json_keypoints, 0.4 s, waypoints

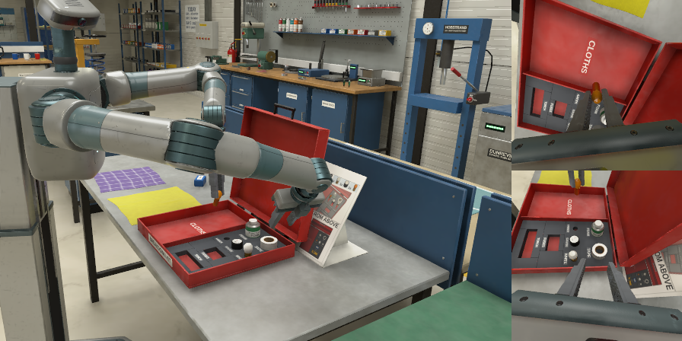R 652 -224 973, -15 64 -75, 97 23 0, 47. L 490 36 970, 4 -7 -100, 64 77 -3, 23. Base. Camera 377 -1386 1513, 16 94 -31, 99 -16 2
{"right": {"points": [670.6, -301.0, 1063.8, 620.0, -231.9, 973.3, 684.9, -216.7, 973.2]}, "left": {"points": [484.6, 44.1, 1089.7, 503.3, 52.3, 969.5, 475.9, 19.6, 970.6]}, "base": [0.0, 0.0, 0.000]}

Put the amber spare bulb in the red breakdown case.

{"right": {"points": [670.8, -300.8, 1063.7, 620.2, -231.8, 973.2, 685.2, -216.6, 973.1]}, "left": {"points": [479.8, -12.1, 1040.6, 523.2, -35.3, 929.3, 491.6, -59.9, 929.3]}, "base": [0.1, 0.0, 0.000]}
